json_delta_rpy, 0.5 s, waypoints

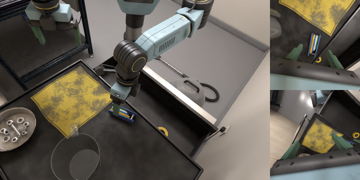R 398 -281 335, 0 0 -100, 0 100 0, 110. L 568 -63 216, 13 -8 -99, -89 44 -15, 82. Camera 845 -71 735, -54 9 -84, 2 100 9

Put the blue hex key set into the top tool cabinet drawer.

{"right": {"position": {"x": -0.2, "y": -0.1, "z": 0.0}}, "left": {"position": {"x": 5.4, "y": -2.5, "z": -3.5}, "rotation": {"roll": 0.0, "pitch": -0.3, "yaw": 1.4}, "grip": 0.72}}
